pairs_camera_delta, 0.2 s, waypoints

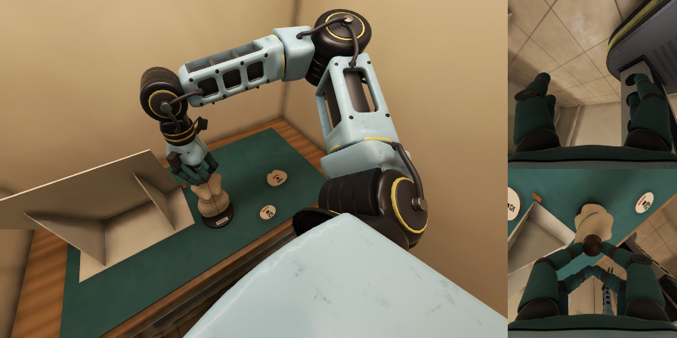R -146 21 445, 0 64 77, 96 21 -18, 17, tips 19 -16 130, 19 17 131, -19 5 126, -19 -5 126. L -110 909 513, 39 73 56, 8 -64 77, 112, tips 19 66 131, 19 -66 131, -19 -66 131, -19 66 131. Base. Head -46 50. Camera 1479, 0 -64 -77

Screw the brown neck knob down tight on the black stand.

R: position x=-3 y=-3 z=-1 rotation rx=+0.5 ry=+5.2 rz=+6.6 grip=-15 thumb thumb_x=+0 thumb_y=+24 thumb_z=-13 index index_x=+0 index_y=-37 index_z=-24 middle middle_x=+0 middle_y=-24 middle_z=-17 ring ring_x=+0 ring_y=+24 ring_z=-17 | L: position x=+0 y=+0 z=+0 | base forward=+0 left=+0 turn_left=+0.0
